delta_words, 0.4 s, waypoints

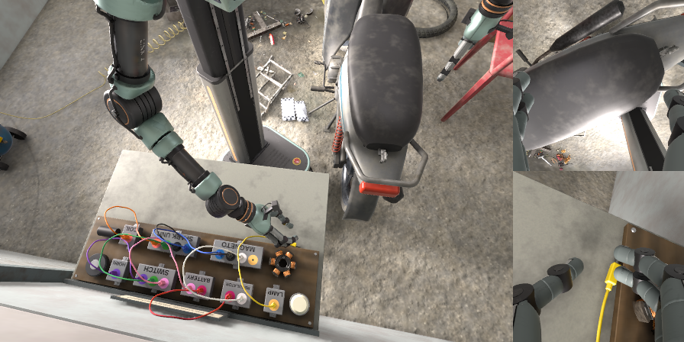R 21 809 150, 73 64 -22, 6 -39 -92, 29, tips 0 -24 145, 12 23 146, -12 23 146. L 501 623 589, 0 100 0, -65 0 -76, 126, tips 0 75 145, 12 -74 147, -12 -74 147. Base. Camera 844, -9 91 40, 100 10 0

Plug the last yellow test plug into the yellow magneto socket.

R right 2 down 2 near 4 tipnear 1 cw 7 tipright 2 close 8t500504500i500495500m500496500 L right 0 B500500500
